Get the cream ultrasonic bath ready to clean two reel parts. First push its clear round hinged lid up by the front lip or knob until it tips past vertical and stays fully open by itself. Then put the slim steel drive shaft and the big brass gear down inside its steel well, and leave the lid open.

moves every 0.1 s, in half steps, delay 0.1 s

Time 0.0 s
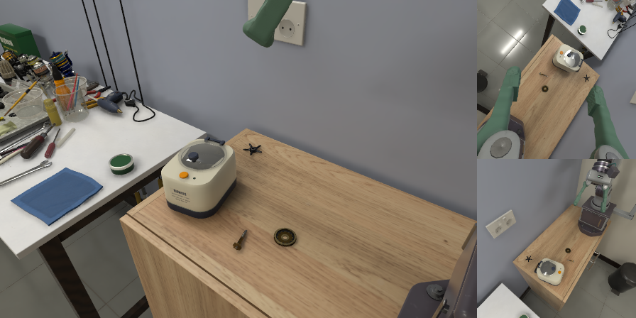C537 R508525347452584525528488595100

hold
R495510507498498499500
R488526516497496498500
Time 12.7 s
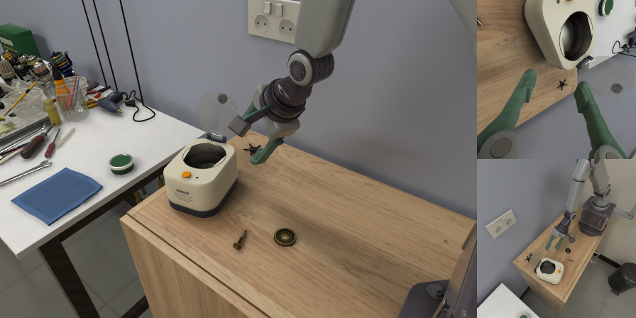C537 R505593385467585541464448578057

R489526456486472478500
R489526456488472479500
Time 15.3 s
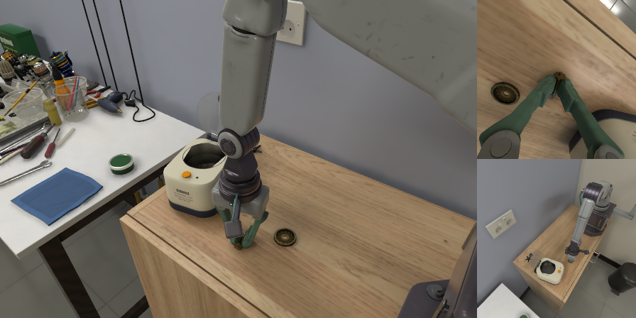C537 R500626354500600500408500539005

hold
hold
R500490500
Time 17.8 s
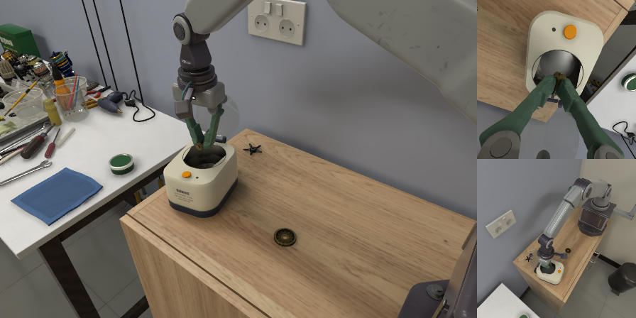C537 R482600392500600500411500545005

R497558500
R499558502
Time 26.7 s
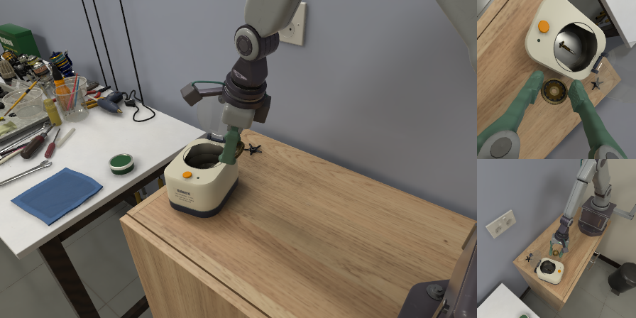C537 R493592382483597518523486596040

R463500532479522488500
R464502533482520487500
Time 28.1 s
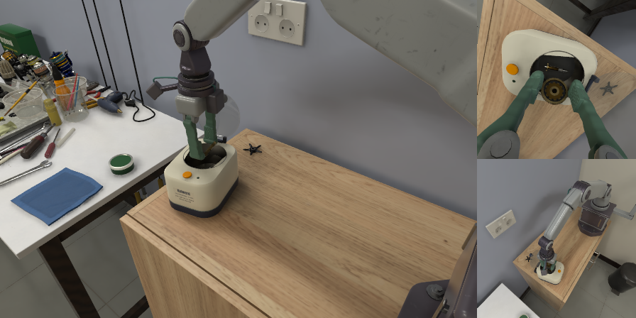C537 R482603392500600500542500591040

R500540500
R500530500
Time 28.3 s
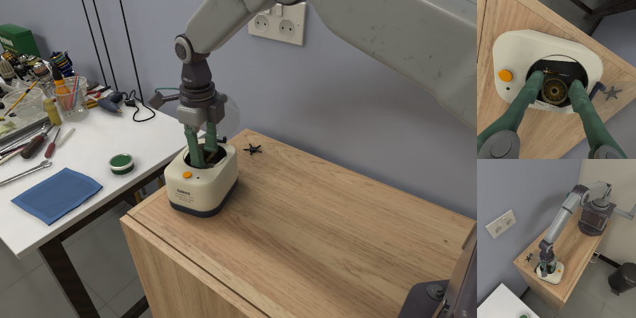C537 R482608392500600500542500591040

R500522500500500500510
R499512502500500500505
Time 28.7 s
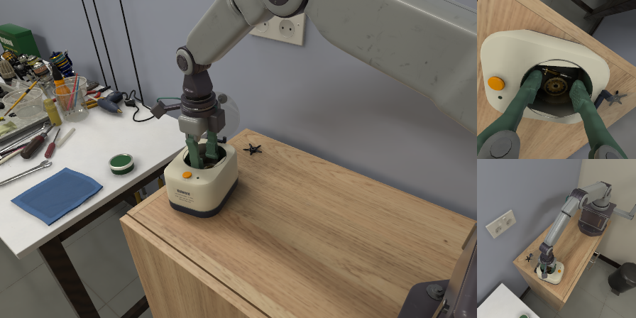C537 R482610393500600500542500591045

hold
hold
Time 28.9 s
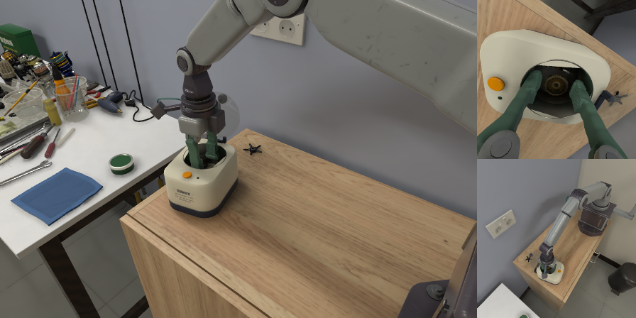C537 R482611393500600500542500591045

hold
hold
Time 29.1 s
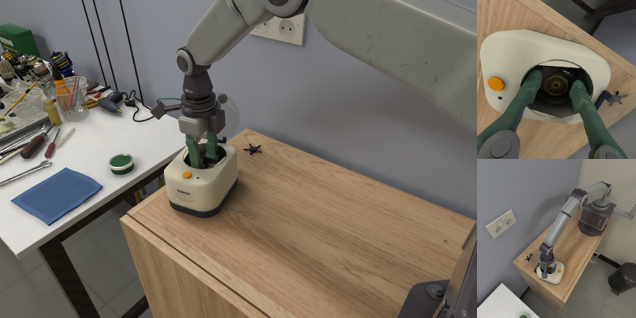C537 R482611393500600500542500591045

hold
hold
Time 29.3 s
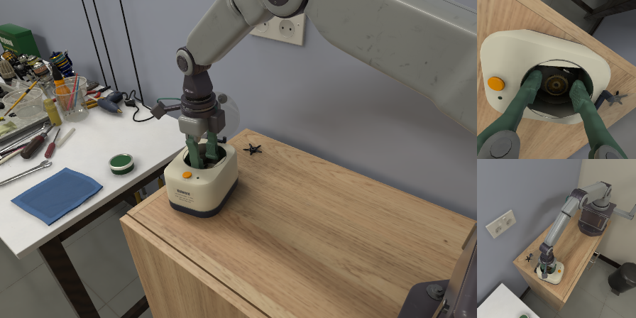C537 R482611392500600500542500591045

hold
hold
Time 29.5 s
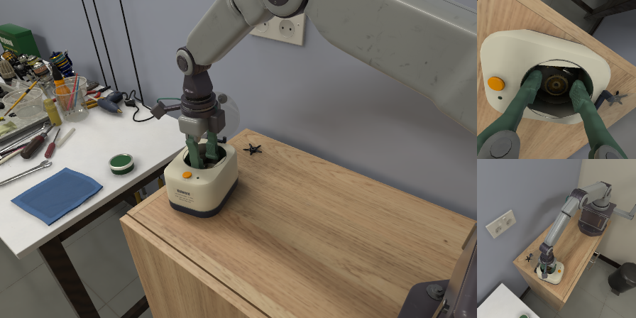C537 R482611392500600500542500591045

hold
hold
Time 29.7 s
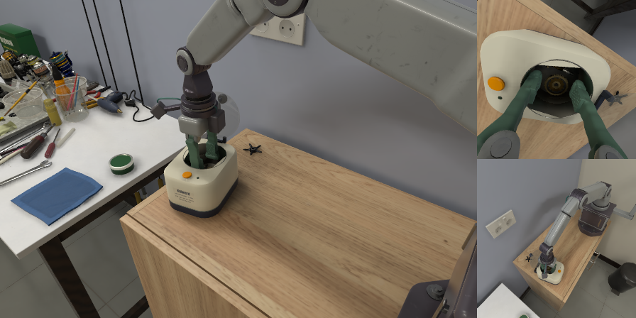C537 R482611393500600500542500591045

hold
hold
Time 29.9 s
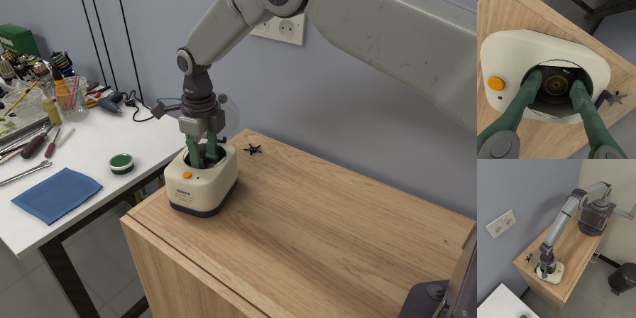C537 R482611393500600500542500591045

hold
hold
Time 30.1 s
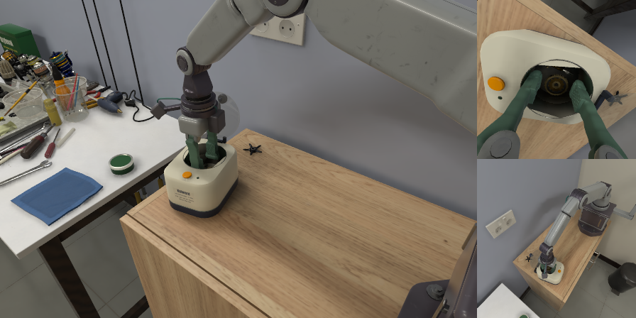C537 R482611393500600500542500591045

R500480500
R500456500
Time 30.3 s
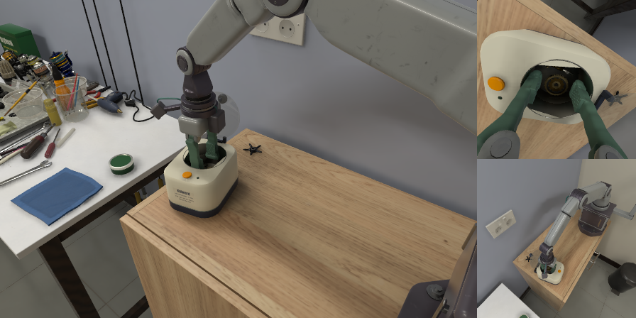C537 R482609392500600500542500591045

R501434498502500501500
R502426494503500502500
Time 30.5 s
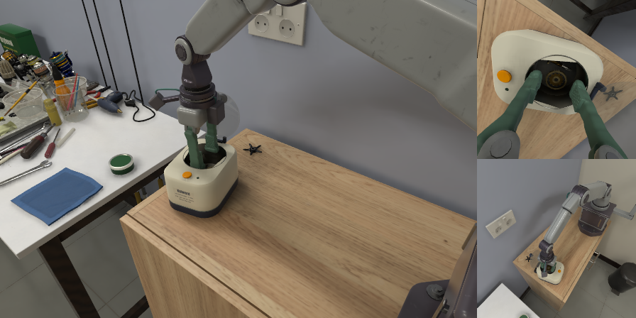C537 R482602392500600500542500591045

R506442485509498509500
R510464475512498514503
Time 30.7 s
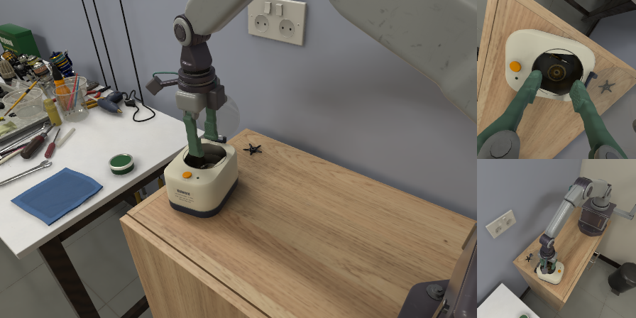C537 R482595391497600504542498591045

R512478469514498515500
R513486468516496516505
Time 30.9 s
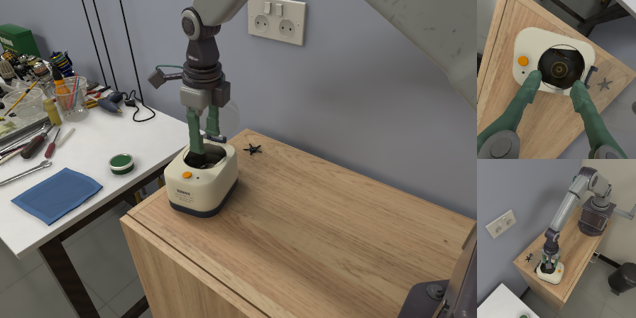C537 R483593388492599508542496591048

R514492466517496517500
R513492465518496520507
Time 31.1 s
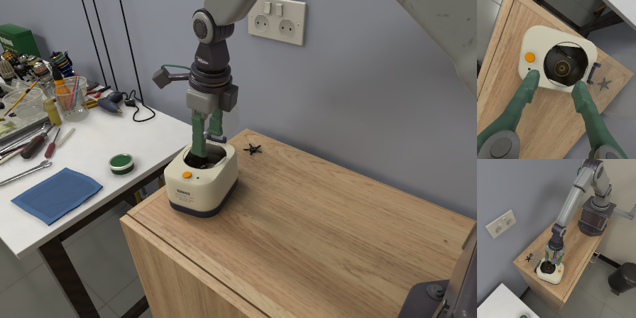C537 R485591385486598514541493591051

R514490463518496520500
R517488458518496520513
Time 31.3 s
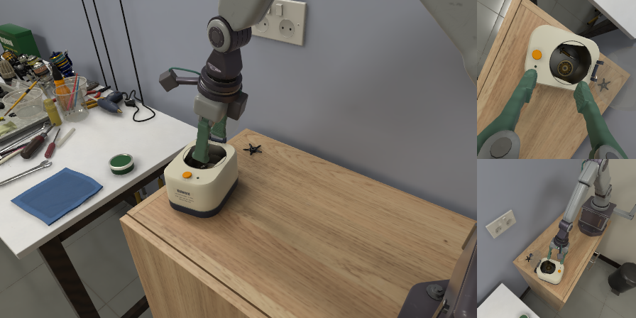C537 R486590381478595521540489591058

R519484455516494519500
R522482452516494519520
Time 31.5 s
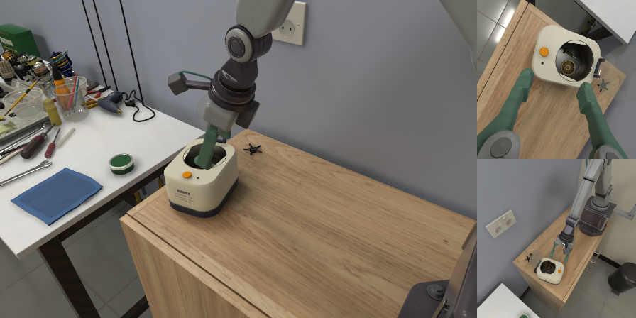C537 R489588375468591528539486591071

R520482451516494519500
R519484452516494519519
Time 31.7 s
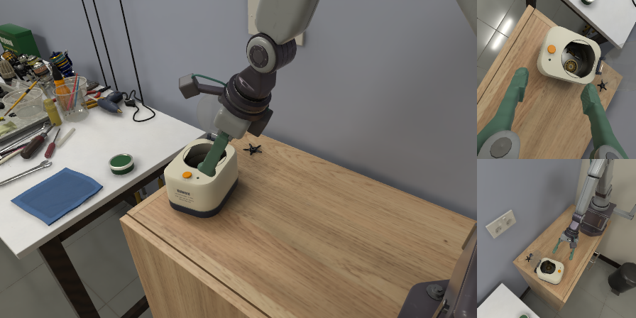C537 R492586370461586533538482591088

R517486458513496516500
R514488466510496514500
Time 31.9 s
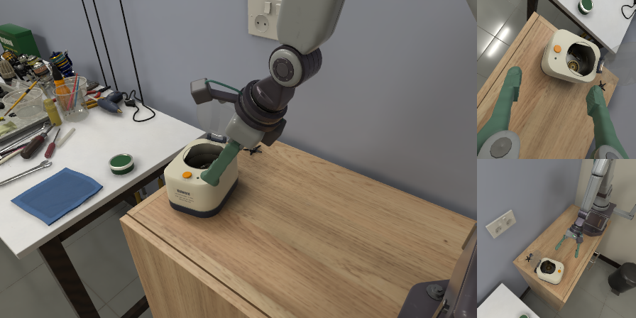C537 R494584365455581537538480590100

R508494481
hold
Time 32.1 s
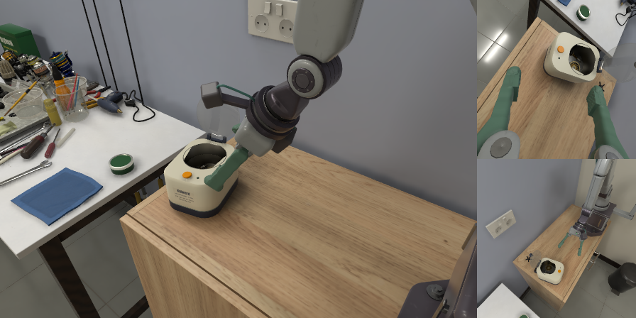C537 R495584362452579538538479590100

R500500500500500500500
hold
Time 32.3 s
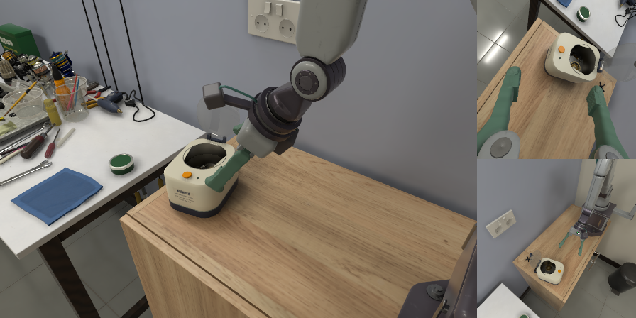C537 R495584362452579538538479590100

hold
hold
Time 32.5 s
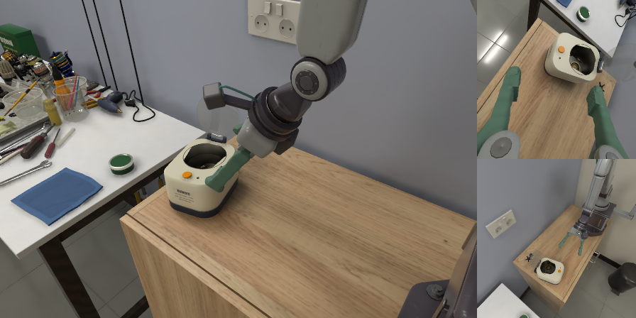C537 R495583362452579538538479590100

hold
hold
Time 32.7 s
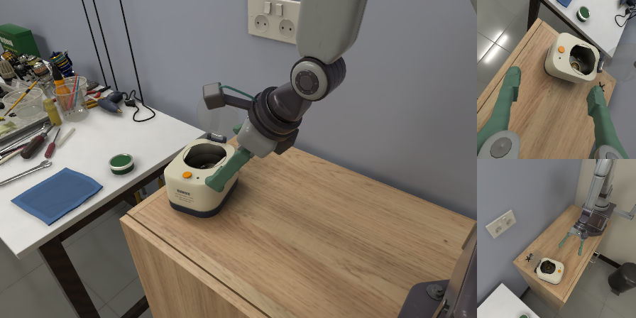C537 R495583362452579538538479590100

hold
hold
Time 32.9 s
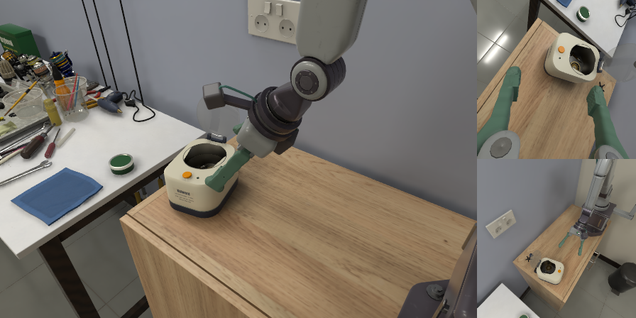C537 R495583362452579538538479590100

done
